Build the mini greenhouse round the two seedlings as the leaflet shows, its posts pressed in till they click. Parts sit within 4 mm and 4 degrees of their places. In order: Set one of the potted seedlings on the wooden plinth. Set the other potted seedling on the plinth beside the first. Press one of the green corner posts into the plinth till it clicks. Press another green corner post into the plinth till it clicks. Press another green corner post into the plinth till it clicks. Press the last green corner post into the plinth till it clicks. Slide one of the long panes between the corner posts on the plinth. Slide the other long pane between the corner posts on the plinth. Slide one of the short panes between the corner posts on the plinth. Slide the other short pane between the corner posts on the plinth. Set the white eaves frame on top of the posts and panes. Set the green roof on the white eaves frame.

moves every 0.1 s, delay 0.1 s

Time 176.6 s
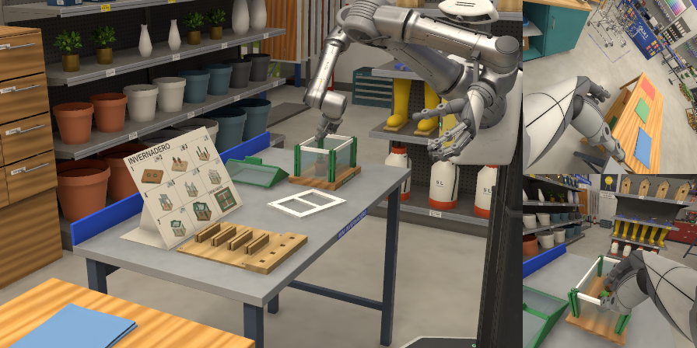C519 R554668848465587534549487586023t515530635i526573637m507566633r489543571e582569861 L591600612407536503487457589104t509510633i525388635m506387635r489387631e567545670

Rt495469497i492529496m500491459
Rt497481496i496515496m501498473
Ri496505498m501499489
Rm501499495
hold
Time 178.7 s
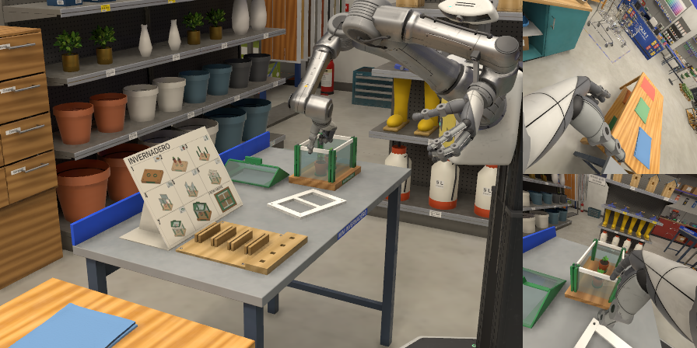C519 R549673830478594527559491580040t512511631i516588630m507547580r489543571e573576851 L591600612407536503487457589104t509510633i525388635m506387635r489387631e567545670

R491515468493506494500t502510494i501491497
R491517469492507494500t501508497i500496499
R491520470492507495500t501505499i501496500
R492522473493506495500t500502501i500499500
R492524475493506495500t499503502i502489497m500500498r500500499
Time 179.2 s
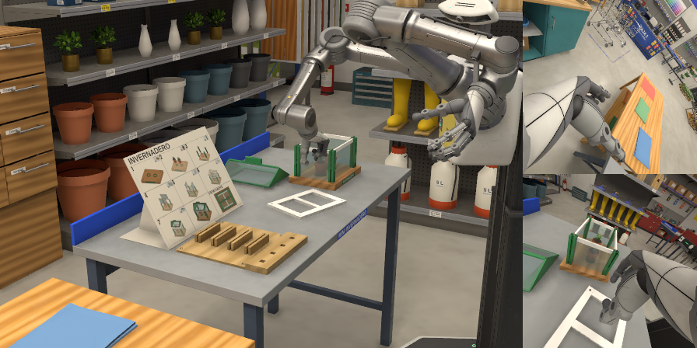C519 R543683812491598517568493573021t515524622i517577623m507547580r489543571e565587841 L591600612407536503487457589104t509510633i525388635m506387635r489387631e567545670

R494528480493507495500t499495500i500499500m500501500r500500501
R495530485493506496500t500497499m500500501r500500501
R497529490494505497500t500501499m500500501
R499525495495504498500t502516497i502489496m500500499r500500499
R501518499497502499500t503528492i505476489m500500496r500500497
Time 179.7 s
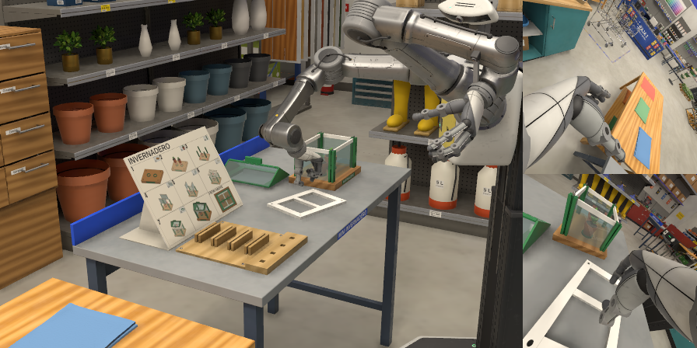C519 R540698801502600506576494565022t515523622i517575623m507547580r489543572e561602835 L591600612407536503487457589104t509510633i525388635m506387635r489387631e567545670

R501510500t500499500i499503501m500500501r500501500
R501504501m500500502r500500501
Rm500500502
R501499501
hold
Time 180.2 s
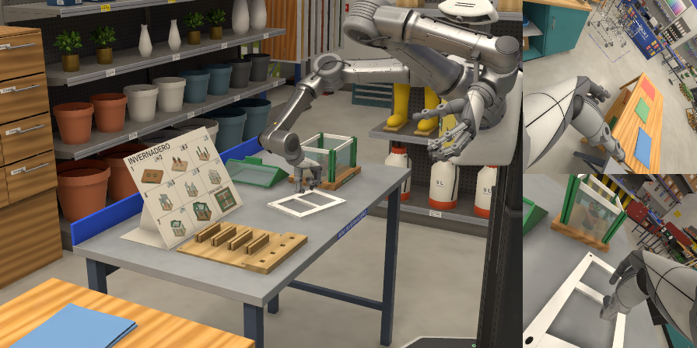C519 R540704800503600504577495564016t516528622i517574623m507547580r489543571e561607834 L591600612407536503487457589104t509510633i525388635m506387635r489387631e567545670

hold
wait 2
R501503501
R501507501
R502514501499501500500
R502520501t500501500i500498500
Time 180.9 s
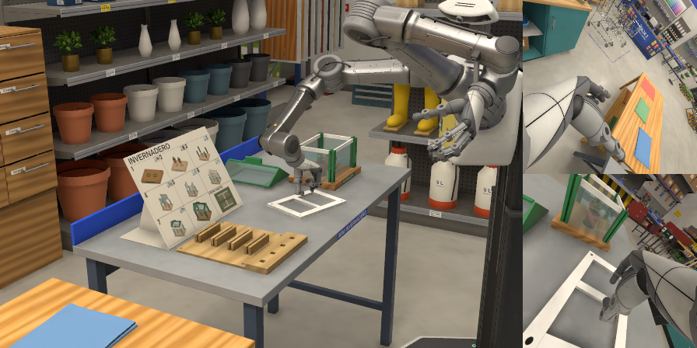C519 R540706801503600503577495564018t516527622i517575624m507547580r489543571e561608834 L591600612407536503487457589104t509510633i525388635m506387635r489387631e567545670

R502521501
R501518501t500507499i501493498m500500498r500500498
R502513501t500502500i500498500m500501500r501500500
R502507501500500500500t500504499i501495498m500500499r500500499
R501503501t500499501i500502501m500500501r500500501
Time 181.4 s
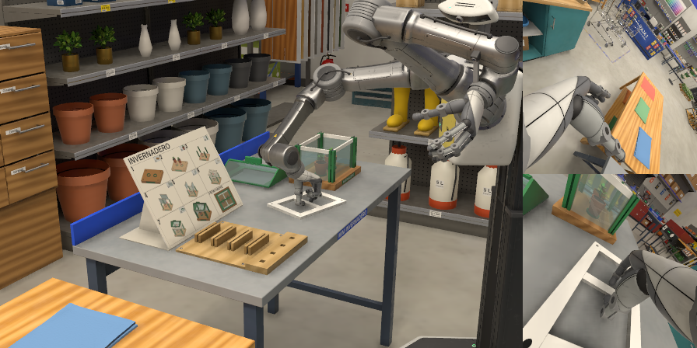C519 R540715801504600503578495563012t516531621i518571623m507547579r490543570e561615832 L591600612407536503487457589104t509510633i525388635m506387635r489387631e567545670

hold
hold
Rt500500501i500499500
Rt500503501i500496500
Rt500504501
Ri500496501
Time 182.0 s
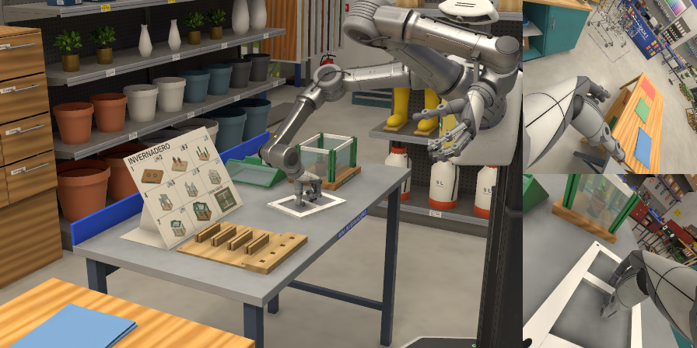C519 R540716801504600503578495563008t517534622i518569623m507547580r489543571e561616832 L591600612407536503487457589104t509510633i525388635m506387635r489387631e567545670

R502501501t500504500i500496500
Rt501504500i501495500
Rt501504500i501495500
Rt500502499i500497499
Rt500508497i501492496m500500498r500501498
Rt501514495i502486493m500500496r500500497
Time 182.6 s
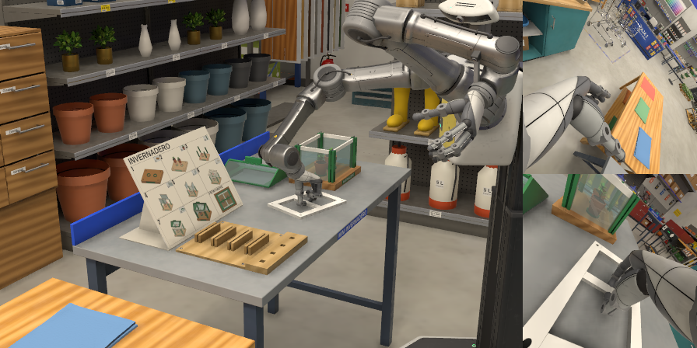C519 R540716801504600503578495563003t517537622i518565624m507547580r489543571e561616832 L591600612407536503487457589104t509510633i525388635m506387635r489387631e567545670

Rt501515495i503485493r500500497
R501498500t501515495m500500497r500500497
R501494501t501515494m500500497r500500497
R501487501500499500500t501515494m500500497r500500497
R501478501t501515494m500500497r500501497
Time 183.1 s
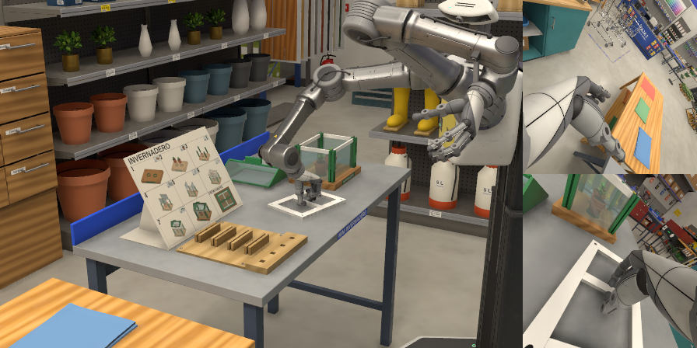C519 R540715801504600503578495563002t518538622i519564623m507547575r489544566e561615832 L591600612407536503487457589104t509510633i525388635m506387635r489387631e567545670

R501466502500498500500t501515494m500500497r500501497e500475506
R502457503500497500500t501515494m500500497r500501497e500469507
R503450506500497500500t501515494m500500497r500501497e503465511 Le497502505
R504448510500496500500t502515494m500501498e506465515
R505447515500495499500t502515494m500501498r500501499e509463517
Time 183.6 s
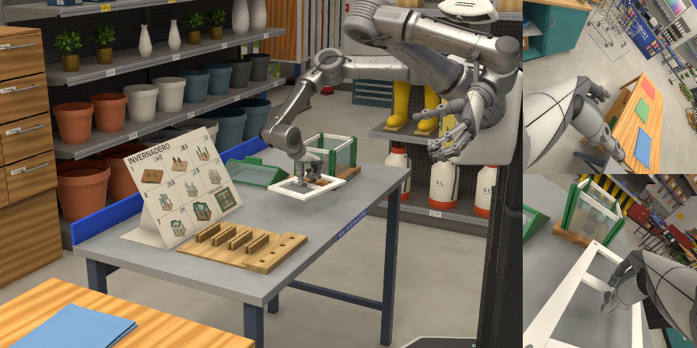C519 R541696802503600503575496566002t518538622i519564623m507547570r489545562e562601837 L591600612407536503487457589104t509510633i525388635m506387635r489387631e567545670

R507449519500495499500t502515494m500501499r500501499e512465519
R509453525500496500500t502515494e516467523
R511457532501496499500t502515494e520470527
R512464539501496499500t502515494e523474529
R514471544500495499500t502515494e527478532
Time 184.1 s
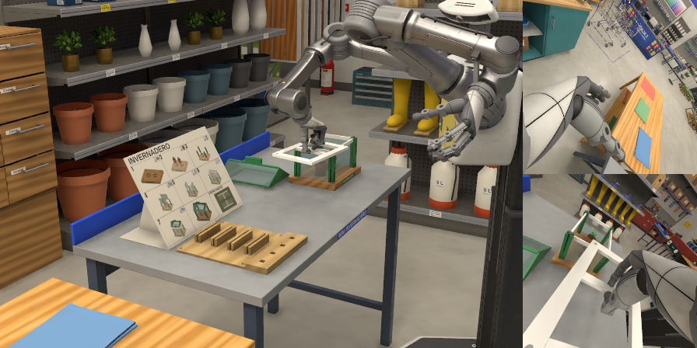C519 R545668816503600503568496573002t518538622i519564623m507548568r489546560e574578854 L591600612407536504487457589104t509510633i525388635m506387635r489387631e567545670

R515479547500495499500t502515494e529482532
R516486550501496500500t502515494
R517494552501496500500
R517499552501495500500
R516506552501495500500
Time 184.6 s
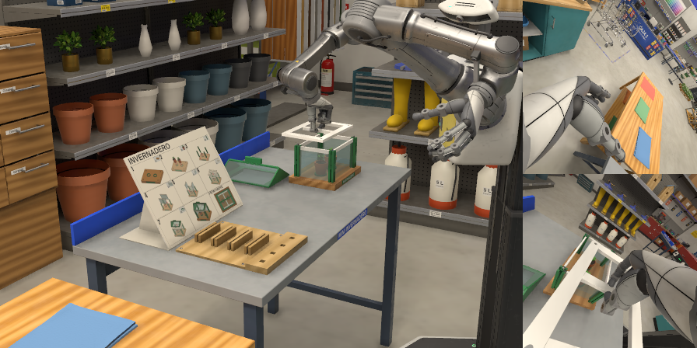C519 R552660840503600503562496578002t518538622i519564623m507548568r489546560e588572869 L591600612407536504487457589104t509510633i525388635m506387635r489387631e567545670

R516511551501496500500
R516516549501496500500
R515520544501495500500e522505516
R512521534501496500500
R508519524501498500500
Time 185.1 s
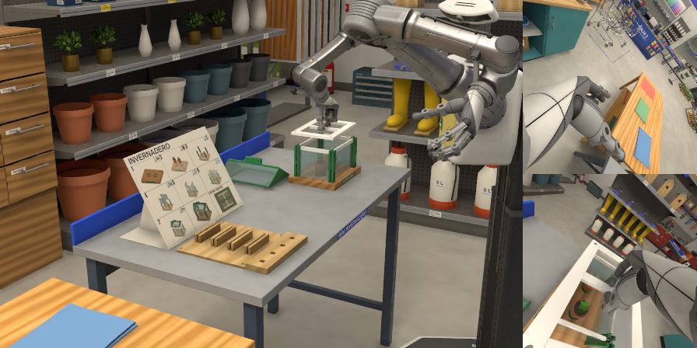C519 R561667866502600504555496584002t518538622i519564623m507548568r489546560e605573882 L591599613407536504487457590104t509510633i525388635m506387635r489387631e567545670

R505514513
R503507506500499500500
R502503502
hold
hold
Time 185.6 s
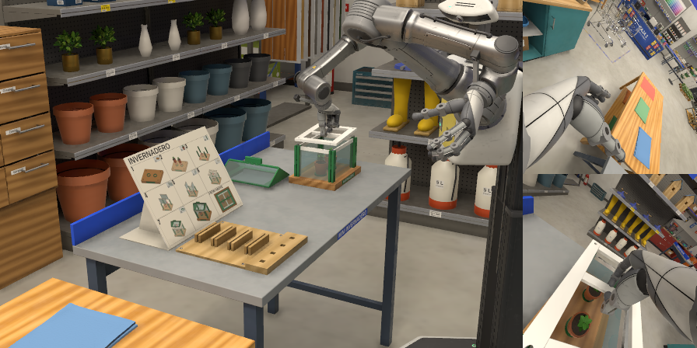C519 R563674874503600504552496585002t518538622i519564623m507548568r489546560e608576885 L591599613407536503487457590104t509510633i525388635m506387635r489387631e567545670

hold
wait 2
R501500498500501501500
R501501498500502501500
R501503498500503500500
R500506498499504500500
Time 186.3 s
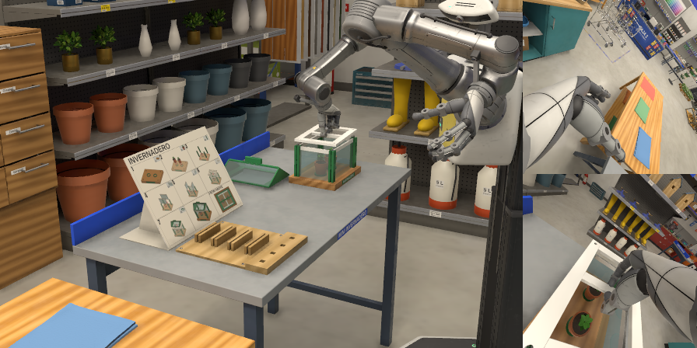C519 R563675873502600504554496584002t518538622i519564623m507548568r489546560e607576885 L591599613407536503487457590104t509510633i525388635m506387635r489387631e567545670

R500508499499503501500
R501508499
R501506499
R501503499500501500500
R501501499
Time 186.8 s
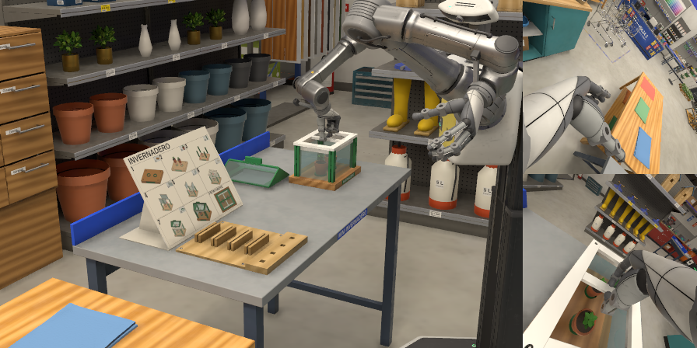C519 R563679873502600503557497582002t518538622i519564623m507548568r489546560e606579884 L591599613407536503487457590104t509510633i525388635m506387635r489387631e567545670

R501500499500500500500
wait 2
Rt502508497i501493497
Rt500501500i500499500
Rt500499500i500501500
hold
Rt500499500
Rt500499500i500501500
Rt500496500i500503500
Ri500503500
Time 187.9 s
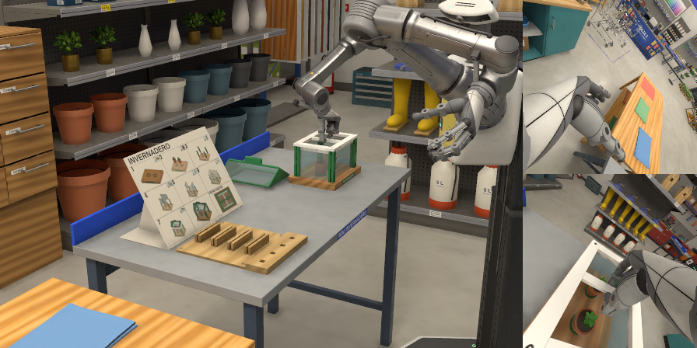C519 R563680873502600503557497582005t517536622i519567623m507548568r489546560e605579884 L591599613407536503487457590104t509510633i525388635m506387635r489387631e567545670

R501499500m500500501r500500501
Ri499501500m500499506r500498505
R501497500t500498500i499502500r500497507
R501494499t500498500i499502500m500500507r500497507
R501488499m500500506r500499506
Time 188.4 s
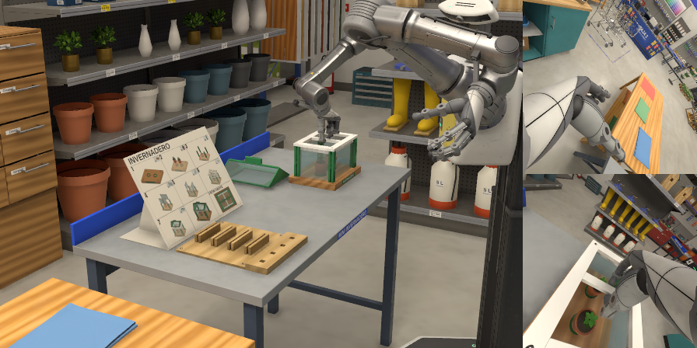C519 R563679873502600503557497582010t517532622i518570623m507547573r489544565e605579884 L591599613407536503487457590104t509510633i525388635m506387635r489387631e567545670

R501480499t500499500m500500505
R501474499
R501473499m500500502r500500501
R501477499
R501485499
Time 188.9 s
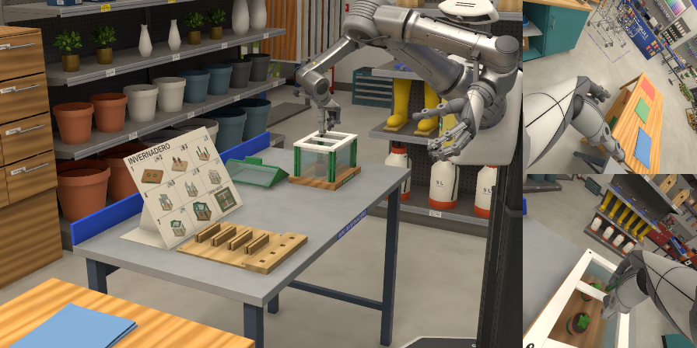C519 R563669873501600502557497582013t516530622i518572623m507547580r489543571e610575885 L591599613407536503487457590104t509510633i525388635m506387635r489387631e567545670

R500491499
hold
R501498500
hold
hold
hold
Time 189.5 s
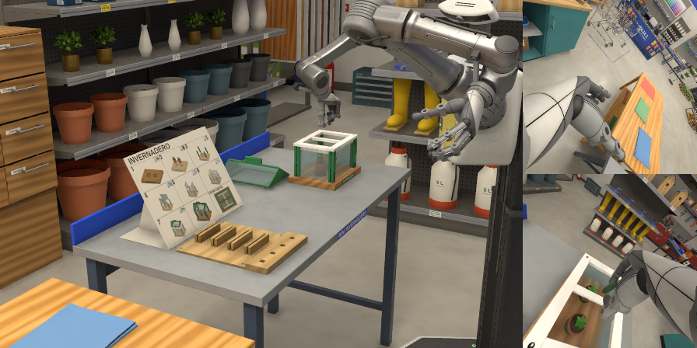C519 R562665873502600503557497582013t516530622i518572623m507547580r489543571e611573886 L591599613407536503487457590104t509510633i525388635m506387635r489387631e567545670

Rt500499502i499502502m500500501
Rt498492507i500511508m499501512
Rt495479512i500524512m498510533
Rt494467510i503532509m497538549
Rt495471504i506527502m501561539
Ri507514498m502552518
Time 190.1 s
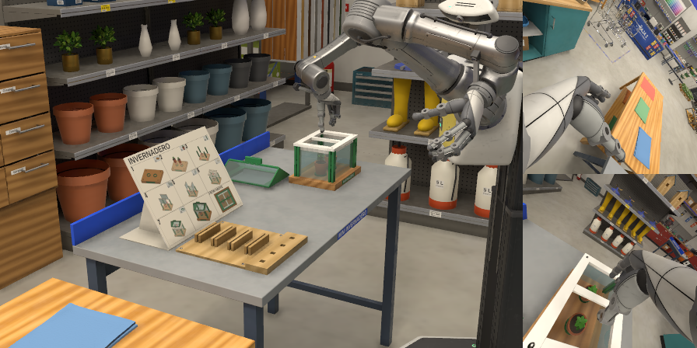C519 R562665873502600503557497582068t511503635i519604637m504571627r489543571e611573886 L591599613407536503487457590104t509510633i525388635m506387635r489387631e567545670

Rt499492498i505505499m503529503
hold
hold
R498498499501500501500t501504501i500494501m500496500
R495496498501500502500t501508501i500490501m500492500
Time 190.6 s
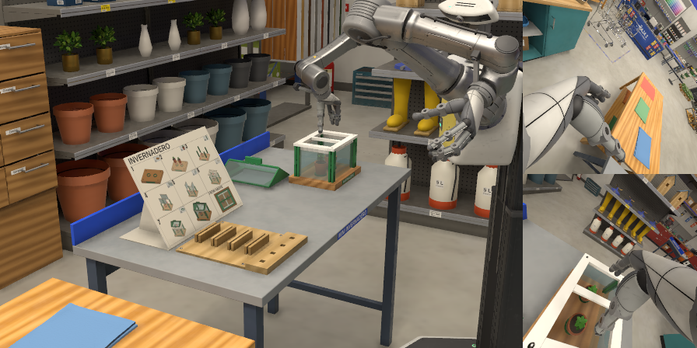C519 R562665873501600503558497582103t509492633i525611635m507611636r489543571e611573885 L591599613407536503487457590104t509510633i525388635m506387635r489387631e567545670

R488496497502499504500t502511500i500489500m500489499e491496494
R481496497503499505500t502510500i500490500m500489500
R475497496503499506500t501508500i500491500m500490500
R472499495504498507500t501508500i500490500m500490500
R471502495504498508500t502510500i500490500m500490500
